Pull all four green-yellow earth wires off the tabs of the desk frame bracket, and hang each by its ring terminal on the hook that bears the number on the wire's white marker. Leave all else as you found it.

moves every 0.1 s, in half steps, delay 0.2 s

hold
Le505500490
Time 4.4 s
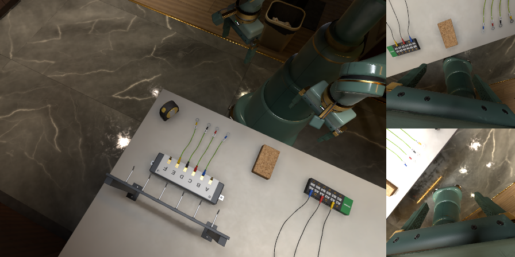C570 R535644373500600500447500585110e534547432 L581644309500600499446500584110e646581341

Le511500477
Le514500469
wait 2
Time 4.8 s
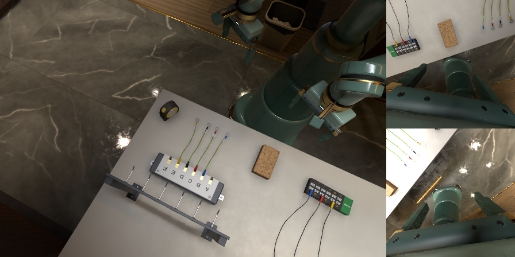C570 R535645373500600500447500585110e534547432 L581644309500600499446501584110e648581337

hold
hold
B501498500
B504495500
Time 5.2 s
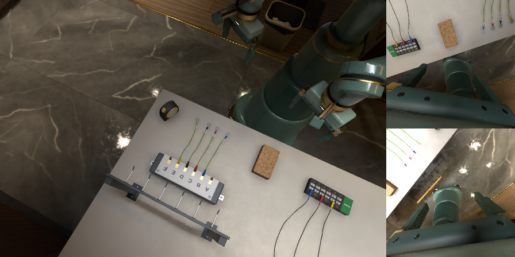C570 R535644373500600500447500585110e534547432 L581644309500600499446500584110e649581336

B508490500
B512485500
B516481500
B519477500
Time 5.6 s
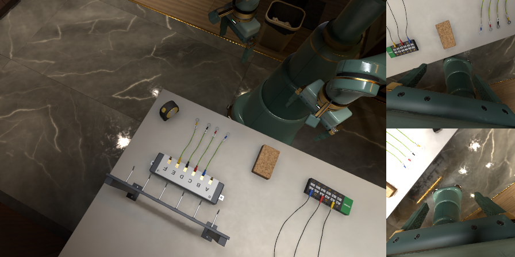C570 R530644375500600500447500585110e529547434 L576644311499600499446500584110e643581338

B522473500
B524470500
B527467501
B528466501
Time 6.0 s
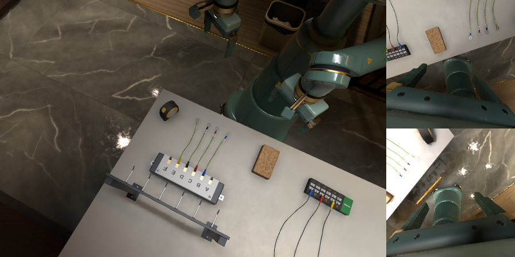C570 R513644380500600500447500585110e515547439 L560644316499600499446500584110e629581343

B529465500
B528465500
L502498499 B528465500
R503498501 B527467500
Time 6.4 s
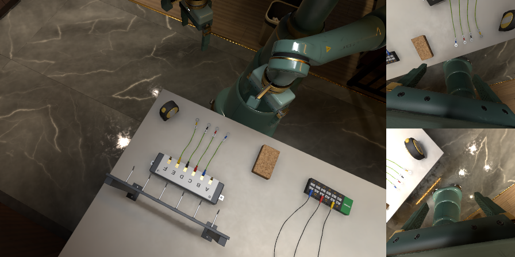C570 R494645387500600500447500585110e496547445 L541644323500600499446500584110e610581349

B525468500
B524471500
B522474501
B518477501
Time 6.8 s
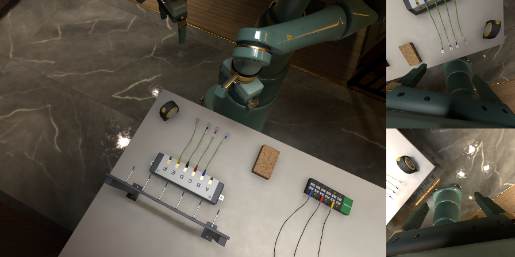C570 R479644392500600500447500585110e479547451 L526644328500600499446500584110e593581355

B514482500
B511486500
B508491500
hold
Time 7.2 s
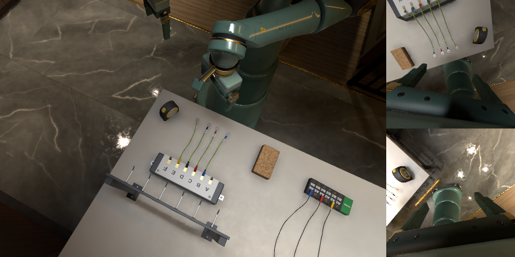C570 R469645395500600500447500585110e469547454 L516644331500600499446500584110e583581359

hold
hold
hold
hold
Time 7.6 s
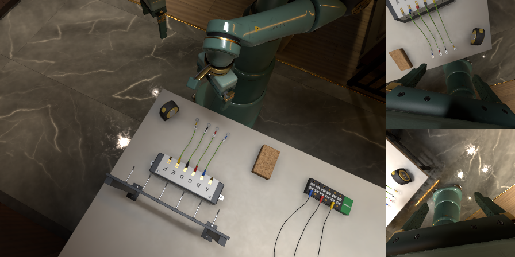C570 R468644395500600500447500585110e467547454 L515644331499600499446500584110e582581359

hold
hold
hold
hold
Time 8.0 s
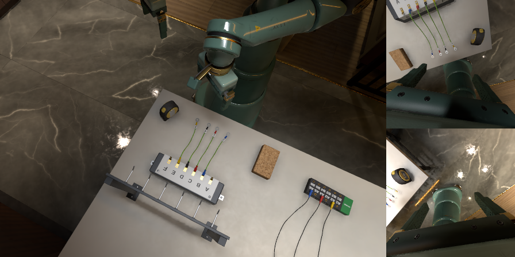C570 R468644395500600500447500585110e467547454 L515644331500600499446500584110e582581359

hold
hold
R500504500 L500504500
R500516500e495508493 L500516500e500516500
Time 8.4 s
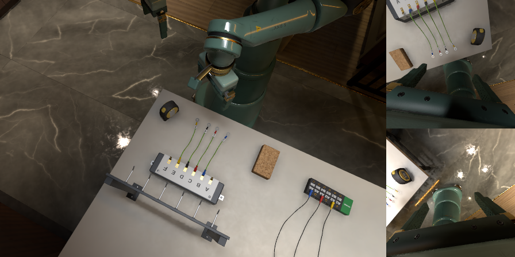C570 R468645395500600500447500585110e467547454 L515644331500600499446500584110e582581359

R502528499e493518492 L502528499e500532500
R501538502e495530491 L502540499e500540500
R500548500e498536490 L500548500e499540498
R500550500e499538492 L499548503e499542498
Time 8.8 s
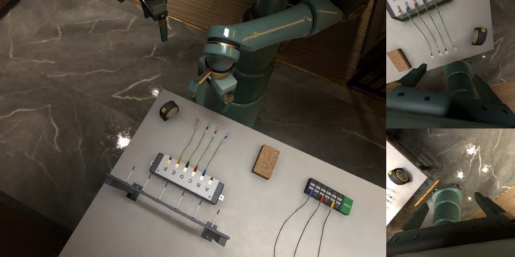C570 R468650395500600500447500585110e467551453 L515650331500600499446500584110e582587359

R500544500e498538494 L500544500e500542500
R500540500e497536497 L500540500e500540500
R501538502e497536497 L501538502e500540500
R500538500e497534497 L500538500e500540500
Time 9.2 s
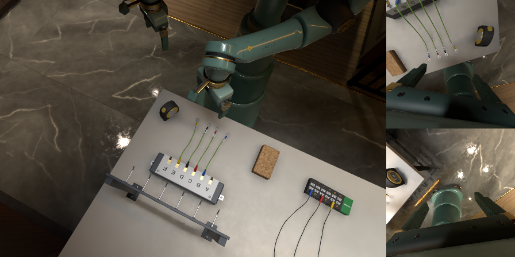C570 R468662395500600500447500585110e467560451 L515662331500600499446500584110e582596359

R500540500e496536495 L502540499e500540500
R502538499e496536495 L502540499e500542500
R503538501e497536497 L500538500e500540500
R501538502e497534497 L501536502e500540500
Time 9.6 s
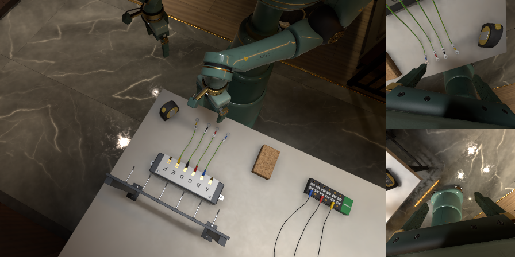C570 R468671395500600500447500585110e466568450 L515671331500600499446500584110e582605359

R500538500e496534495 L501536502e500540500
R500538500e496534495 L500538500e500540500
R500534500e492530496 L500536500e498540501
R500522500e489522498 L500524500e500540504
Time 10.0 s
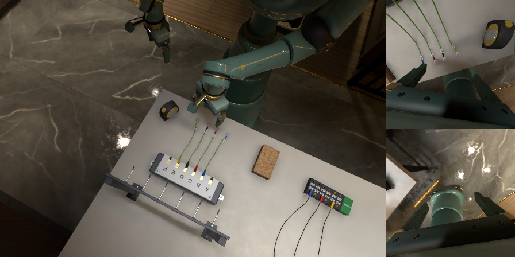C570 R468680395500600500447500585110e465575449 L515679331500600499446500584110e582614359

R500508500e491508499 L500510500e501522504
R501502502e497500497
hold
hold
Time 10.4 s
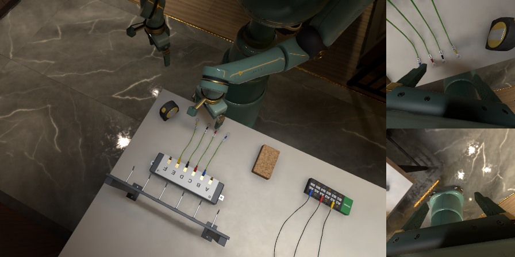C570 R468682395500600500447500585110e463578449 L515681331499600499446500584110e582619359

hold
L494490489496494501460
R500500500 L487478475491486505460
L478466457486478507460
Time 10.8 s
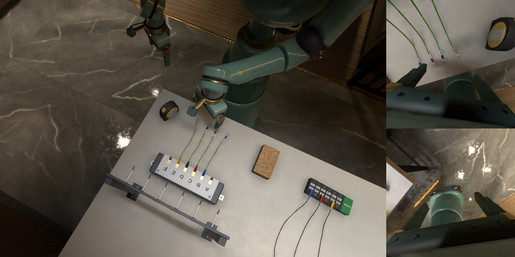C570 R468682395500600500447500585110e463578449 L514680330499600497443501582083e582619359

L468458443481472511460
L461450429478466517462
L453446415475460520500
L449454408474460522500
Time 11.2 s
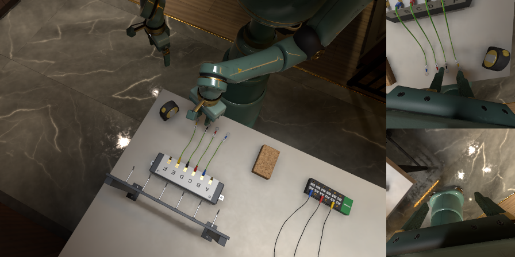C570 R468682395500600500447500585110e463578449 L506670316491598482425505566020e578618357

L449466408475462524500
L457490420482472520500
L469510439488482513500
L480518458
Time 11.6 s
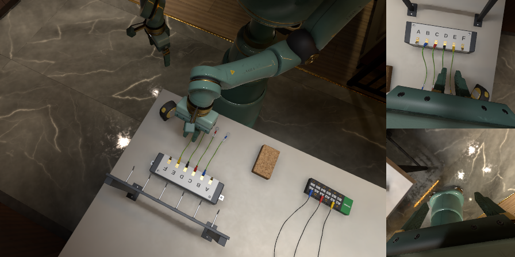C570 R468682395500600500447500585110e463578449 L497664299484592465412502547020e571615350

L489520476497498503500e495490474
L494516489
L499510496
L499504498
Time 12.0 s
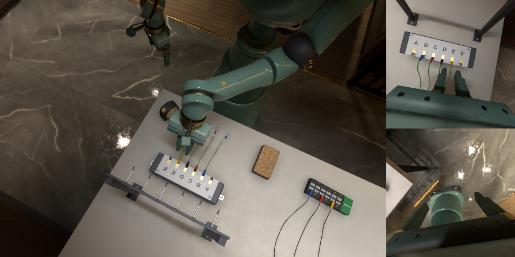C570 R468682395500600500447500585110e463578449 L493668292482591462410500543020e568613345

L499502498
hold
hold
hold
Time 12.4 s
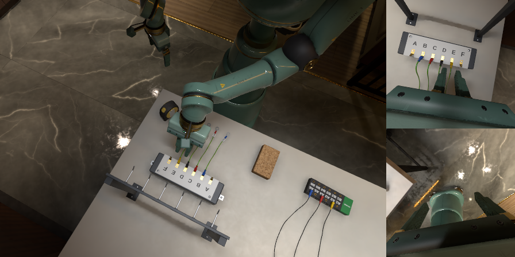C570 R468682395500600500447500585110e463578449 L493669292482591462410500543020e568613344

L499514496
L494528489
L491532486
L491530488
L495522493
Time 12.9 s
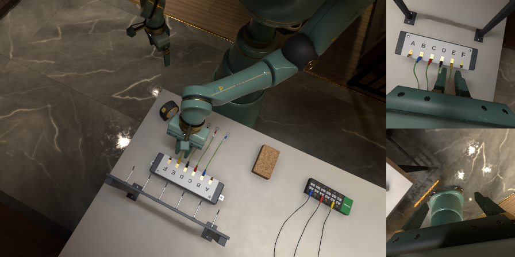C570 R468682395500600500447500585110e463578449 L492673290482591462410500543020e566611342

L498512494
L500508496
hold
L500500500
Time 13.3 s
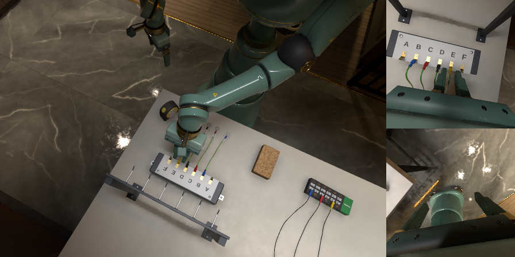C570 R468682395500600500447500585110e463578449 L491678288482591462410500543020e564609341

L500500500500500500480
hold
hold
hold
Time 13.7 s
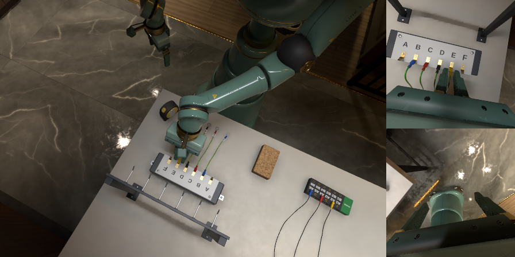C570 R468682395500600500447500585110e463578449 L491678288482591462410500543005e564609340

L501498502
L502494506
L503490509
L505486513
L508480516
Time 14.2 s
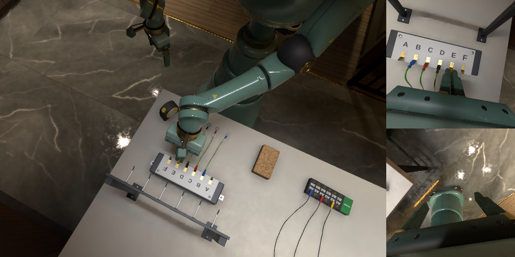C570 R468682395500600500447500585110e463578449 L491678288482591462410500543004e564610341

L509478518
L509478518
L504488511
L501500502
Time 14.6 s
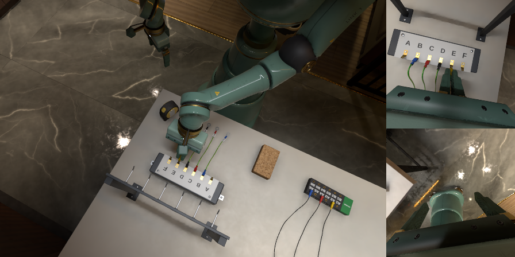C570 R468682395500600500447500585110e463578449 L492675291482591462410500543005e567611343

hold
hold
L490496491
L478496480
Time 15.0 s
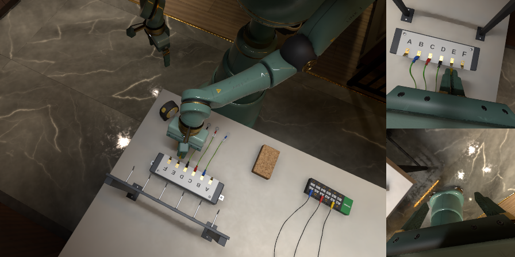C570 R468682395500600500447500585110e463578449 L492675291482591462410500543004e567612343

L467502474
L465506470
L477510479
L490514491
